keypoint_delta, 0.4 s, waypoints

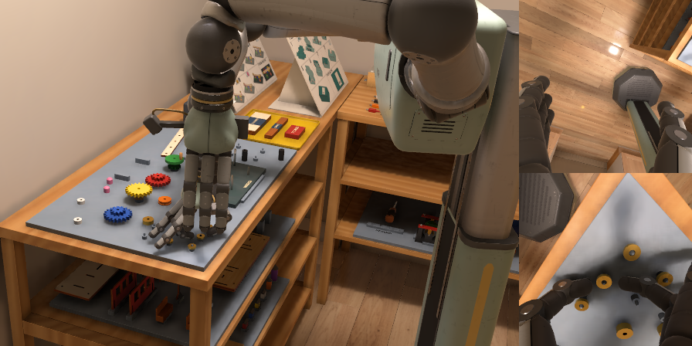R -84 785 1295, -3 100 -1, -91 -4 -40, 28, tips 0 -24 129, 23 101 131, 0 22 131, -23 101 131. L -47 479 910, 0 100 0, 1 0 100, 126, tips 0 76 145, 23 -74 147, 0 -74 147, -23 -74 147. Base. Camera 806, 3 43 90, 100 -6 0

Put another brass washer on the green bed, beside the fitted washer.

R501500501492501497506501503t500505500i500503498m500496500r500503498 L500500500 B500500500
